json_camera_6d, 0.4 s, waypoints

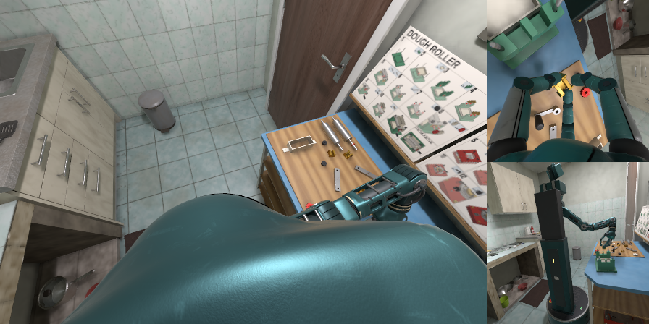R 392 231 637, -47 60 65, -75 -65 5, 22, tips 0 -21 152, 13 7 150, -19 11 152. Base. Camera 781, 0 -47 -88
{"arm": {"position": [0.392, 0.231, 0.637], "rotation": [-0.453, 0.463, -0.762, -0.755, -0.654, 0.052], "gripper": 0.022, "thumb": [0.000, -0.021, 0.152], "index": [0.013, 0.007, 0.150], "middle": [-0.019, 0.011, 0.152]}, "base": [0.000, 0.000, 0.000]}

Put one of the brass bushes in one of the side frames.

{"arm": {"position": [0.410, 0.245, 0.593], "rotation": [-0.477, 0.456, -0.751, -0.741, -0.669, 0.064], "gripper": 0.006, "thumb": [0.000, -0.014, 0.150], "index": [0.011, 0.007, 0.149], "middle": [-0.010, 0.007, 0.149]}, "base": [0.000, 0.000, 0.000]}
